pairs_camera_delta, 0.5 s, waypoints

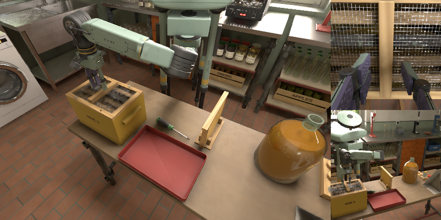R -286 -112 737, 1 71 70, 85 36 -38, 44. Base. Camera 686, -1 -71 -71

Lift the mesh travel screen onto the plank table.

position x=+5 y=+19 z=+28 rotation rx=+0.5 ry=+0.4 rz=+0.3 grip=+1 | base forward=+0 left=+0 turn_left=+0.0
